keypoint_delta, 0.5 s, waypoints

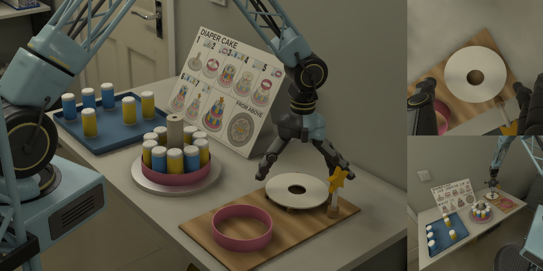R 234 761 1224, 1 100 -1, 100 -1 -2, 152, tips 0 -93 176, 30 122 159, 0 91 178, -30 124 157. Base. Camera 839, 0 47 88, 100 0 0

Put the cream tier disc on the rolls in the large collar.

R500503498501500500501498500t500501500i500503497m500499500r500500500 B500500500
